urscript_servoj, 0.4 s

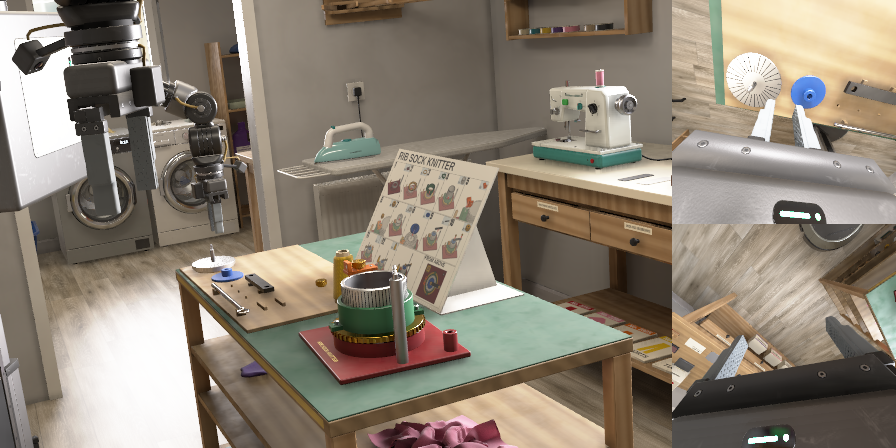R joints -15 128 13 116 -67 30 132, 396 -493 427, 0 0 -100, 0 100 0, 110. L joints 92 106 -121 93 -61 -2 -76, 180 704 122, 0 0 -100, 47 -88 0, 26. Torso joints 914. Base. Camera 676 -1294 557, -10 97 -22, 99 8 -10
servoj([-0.2670, 2.2386, 0.2329, 2.0159, -1.1767, 0.5286, 2.2953]) # right
rq_move(0) # right
servoj([1.6060, 1.8568, -2.1096, 1.6178, -1.0693, -0.0305, -1.3231]) # left
rq_move(194) # left
set_torso([0.914])
set_base([0.000, 0.000, 0.0000])

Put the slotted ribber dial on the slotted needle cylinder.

servoj([-0.2685, 2.2396, 0.2334, 2.0149, -1.1764, 0.5289, 2.2952]) # right
servoj([1.5648, 1.8607, -2.1583, 1.4451, -0.9846, 0.0681, -1.4730]) # left
set_base([0.000, 0.000, -0.0001])
